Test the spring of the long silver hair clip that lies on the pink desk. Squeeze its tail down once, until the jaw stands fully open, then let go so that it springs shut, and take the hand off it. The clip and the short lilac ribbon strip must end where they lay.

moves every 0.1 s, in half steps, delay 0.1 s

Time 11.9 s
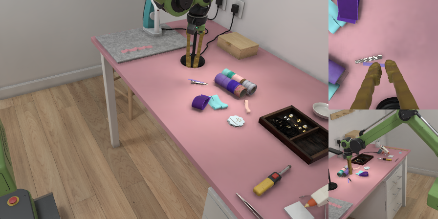C539 R530631485500600500401500511007e425500425

R501442502500500500540
R501452502500500500540
R501466502500500500540
R498476501500500500540
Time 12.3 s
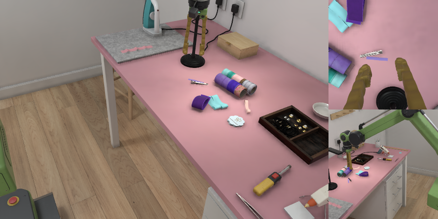C539 R530617485500600500401500511046e421494422

R498488501499500498540
R499496503499500498536
hold
hold
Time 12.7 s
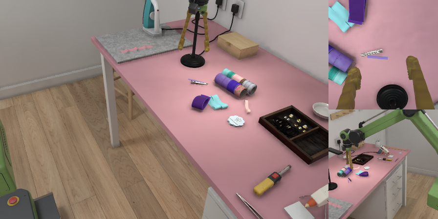C539 R530615485500600500401500511082e420493422

hold
hold
hold
hold
